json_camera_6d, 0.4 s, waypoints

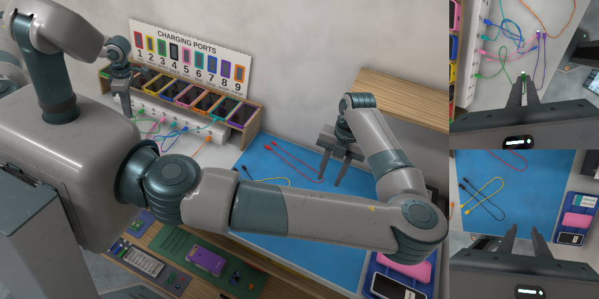R 308 84 1027, -6 73 68, 88 37 -31, 40. L -359 -134 1296, -6 73 68, 0 68 -73, 11. Base. Camera 1839, 6 -73 -68
{"right": {"position": [0.308, 0.084, 1.027], "rotation": [0.476, -0.577, 0.664, 0.877, 0.365, -0.311], "gripper": 0.040}, "left": {"position": [-0.359, -0.134, 1.296], "rotation": [0.998, 0.043, 0.038, -0.001, 0.681, -0.732], "gripper": 0.011}, "base": [0.000, 0.000, 0.000]}

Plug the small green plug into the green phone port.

{"right": {"position": [0.308, 0.084, 1.027], "rotation": [0.475, -0.577, 0.664, 0.878, 0.364, -0.312], "gripper": 0.040}, "left": {"position": [-0.500, -0.198, 1.352], "rotation": [0.855, -0.314, 0.413, 0.515, 0.609, -0.603], "gripper": 0.005}, "base": [0.000, 0.000, 0.000]}
